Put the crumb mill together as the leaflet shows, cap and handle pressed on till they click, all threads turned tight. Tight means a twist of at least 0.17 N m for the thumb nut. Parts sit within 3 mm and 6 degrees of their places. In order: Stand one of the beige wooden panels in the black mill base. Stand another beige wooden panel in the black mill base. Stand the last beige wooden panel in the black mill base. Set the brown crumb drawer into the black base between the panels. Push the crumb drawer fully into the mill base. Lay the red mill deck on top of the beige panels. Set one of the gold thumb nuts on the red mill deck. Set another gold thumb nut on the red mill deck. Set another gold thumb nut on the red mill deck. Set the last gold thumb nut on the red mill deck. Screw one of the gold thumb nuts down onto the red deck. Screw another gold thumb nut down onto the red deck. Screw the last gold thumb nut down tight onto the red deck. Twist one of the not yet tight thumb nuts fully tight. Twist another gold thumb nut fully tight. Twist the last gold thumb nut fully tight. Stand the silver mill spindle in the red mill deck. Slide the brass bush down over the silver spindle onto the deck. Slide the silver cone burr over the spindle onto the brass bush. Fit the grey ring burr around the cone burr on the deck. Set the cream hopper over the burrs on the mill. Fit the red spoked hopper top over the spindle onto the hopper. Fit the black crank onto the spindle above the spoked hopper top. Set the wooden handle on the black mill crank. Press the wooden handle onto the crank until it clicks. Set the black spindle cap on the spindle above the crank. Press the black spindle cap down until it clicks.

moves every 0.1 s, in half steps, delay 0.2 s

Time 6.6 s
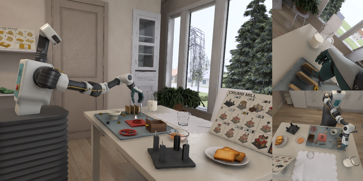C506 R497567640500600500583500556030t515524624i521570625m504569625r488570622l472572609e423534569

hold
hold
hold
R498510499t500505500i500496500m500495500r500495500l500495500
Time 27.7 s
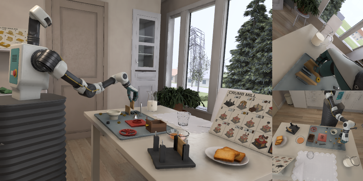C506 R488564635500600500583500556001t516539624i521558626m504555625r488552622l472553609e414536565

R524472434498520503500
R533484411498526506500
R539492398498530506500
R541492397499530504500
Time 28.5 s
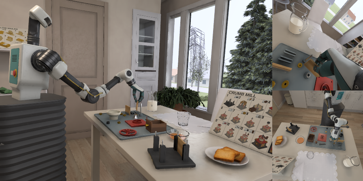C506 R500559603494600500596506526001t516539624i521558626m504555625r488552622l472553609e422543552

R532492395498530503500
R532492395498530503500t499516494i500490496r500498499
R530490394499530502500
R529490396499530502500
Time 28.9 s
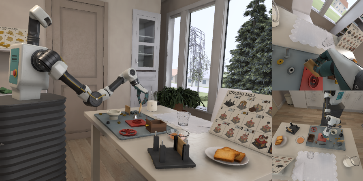C506 R508558581491600501599509505001t516539624i521558626m504555625r488552622l472553609e429546540

R527492395497530500500
R527490395497528500500
R526490393497528500500
R524490392497530500500
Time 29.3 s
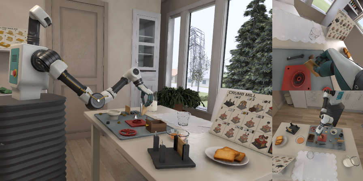C506 R514557558490600502598510483001t516539624i521557625m504555625r487552622l472553609e437547524

R523490394497530500500
R523490394498530499500
R524490392498530499500
R521490393497530498500
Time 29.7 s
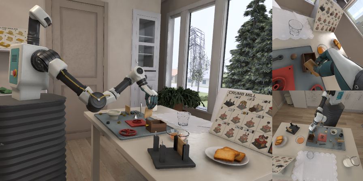C506 R520556536491600503592510462001t516539624i521557625m504555625r487552622l472553609e443545506

R521490393497530498500
R520490394497530498500
R519490393498530496500
R519490393496530495500
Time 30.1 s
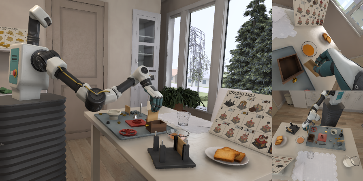C506 R526555513493600504581508442001t516539624i521557625m504555625r487552622l472553609e446538486

R520490392496532495500
R519490393496532495500
R519488393496532495500t498516494m500496498r501497499
R517488395496532495500
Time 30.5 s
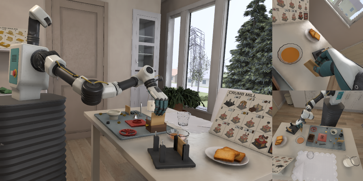C506 R530554490496600503566504425001t516539624i521557625m504555625r487552622l472553609e447526469

R517488395495532494500
R516492401495530494500
R510500426496522495500
R503508453497514498500
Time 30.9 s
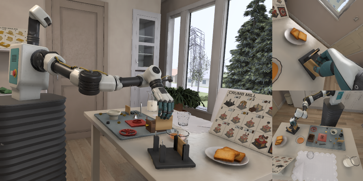C506 R535552468501600500547500412001t516539624i521557625m504555625r488551622l472553609e447513460

R499504477
R495500494498502499500
hold
hold
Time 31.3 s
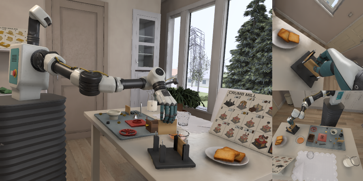C506 R537554459502600499539498408001t516539624i521557625m504555625r488551622l472553609e447514460

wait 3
R494494501
hold
hold
R493496500
hold
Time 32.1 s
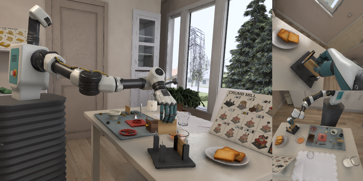C506 R537554459502600498539497408001t516539624i521557625m504555625r488551622l472553609e447513460

R494496498500504500500
R495500497502508501500
R496502499502508501500
hold
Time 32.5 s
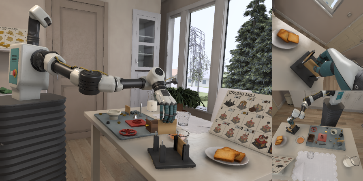C506 R537554459502600498538497408001t516539624i521557625m504555625r488551622l472553609e447514460

hold
R494494498
hold
hold
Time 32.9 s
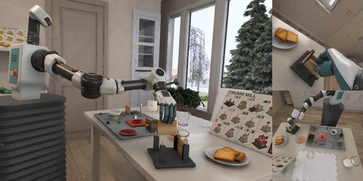C506 R537554459501600499535498406001t516539624i521557625m504555625r488551622l472553609e447517464

R496500499
R496506499498500499500
R496508499
R496506499
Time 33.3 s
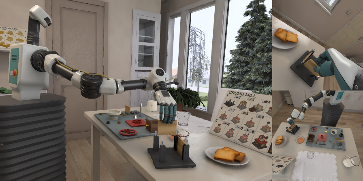C506 R537554459502600499535498406001t516539624i521557625m504555625r488551622l472553609e447517463

hold
hold
hold
R494518501
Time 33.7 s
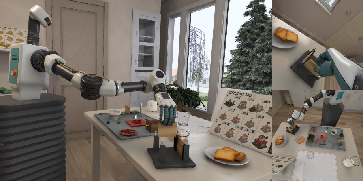C506 R537557459502600498535497406001t516539624i521557625m504555625r488551622l472553609e447518464

R496540499
R494552498
R496548499
R494538501
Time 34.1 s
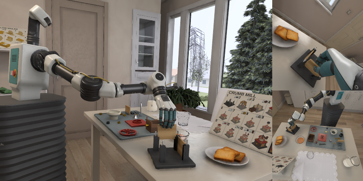C506 R537561459502600498535497406001t516539624i521557625m504555625r488551622l472553609e447521465

R494528501
R496520499
R496516499t498515494i499490496r500496498
R496508499
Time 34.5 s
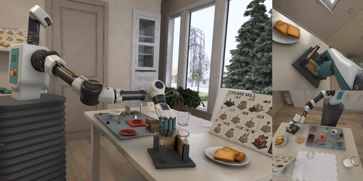C506 R537570459502600498535497406001t516539624i521557625m504555625r488551622l472553609e446526468

hold
hold
hold
R496494499t499508497i500495498m500498499r501498499
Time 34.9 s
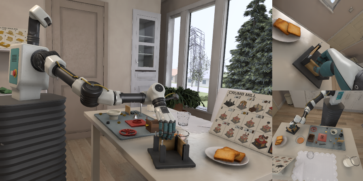C506 R537573459502600498535497406002t516539624i521557625m504554625r487551621l472553609e446528469

Rt500499500i500499500m500499500r501500500
Rt500498500i500502500m500502500r500502500l500502500
R494490501t500496500i500504500m500505500r499504500l500505500
R494474501t499490500i500511500m500508499r500511500l499514500
R496462499t499489500i500511500m500511500l500513500
R497468498t500493500i500505500r501509500
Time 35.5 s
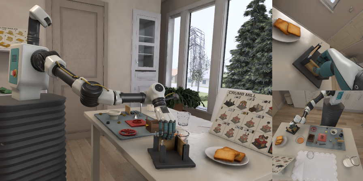C506 R537573459502600498535497406006t516536625i521559625m503556625r487553621l472555609e446527469

Rr500507500l501505500
R496494499
hold
R493492503500498500500t500497500i500503500m501503500r500504500l500503500
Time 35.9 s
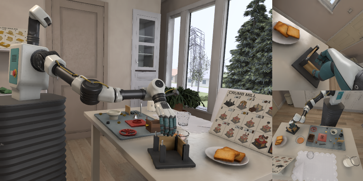C506 R537568459502600498535497406025t515527624i521567625m503567625r488564621l472568609e446525467

R489480519500494500500
R481470541500486500500
R471478573500478500500
R462490596500472500500
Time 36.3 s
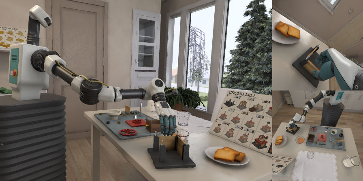C506 R536567461502600498537497407029t515525624i521569625m504569625r488569621l472571609e446524465

R459498608502468501500
R459498608502466501500
R460498609502466501500
R460498609502466501500
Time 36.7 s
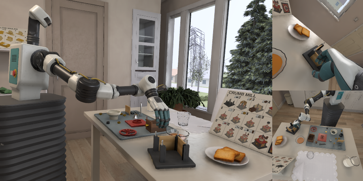C506 R530564479502600498554497416031t515524624i521570625m504570625r488570621l472572609e443522461

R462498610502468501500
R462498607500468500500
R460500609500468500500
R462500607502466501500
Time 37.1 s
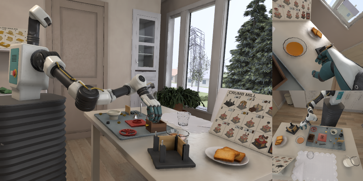C506 R522564502502600499572498431031t515524624i521570625m504570625r488570621l472572609e441535469

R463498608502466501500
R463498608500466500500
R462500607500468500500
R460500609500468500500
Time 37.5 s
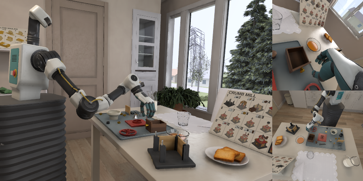C506 R514565525502600500587498451031t515524624i521570625m504570625r488570621l472572609e436549488

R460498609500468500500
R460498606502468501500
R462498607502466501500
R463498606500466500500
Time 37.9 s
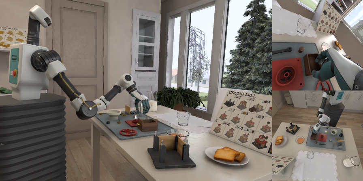C506 R506565548502600500596498472031t515524624i521570625m504570625r488570621l472572609e429558510

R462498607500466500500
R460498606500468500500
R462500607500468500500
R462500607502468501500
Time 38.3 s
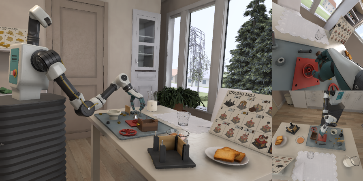C506 R499565571501600500600499497031t515524624i521570625m504570625r488570621l472572609e420559529

R463498606502468501500
R462498607500468500500
R459498608500468500500
R460498606502468501500
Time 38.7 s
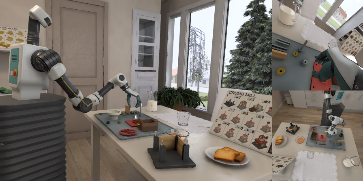C506 R491566593500600500598500520031t515524624i521570625m504570625r488570621l472572609e412555544

R463498606502468501500
R464498600501468498500
R469498583501474498500
R475498563500480500500
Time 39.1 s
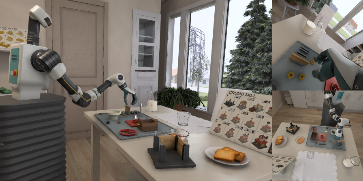C506 R483566616500600500590501543031t515524624i521570625m504570625r488570621l472572609e407549556

R486496534
hold
R497496498503500500500
hold
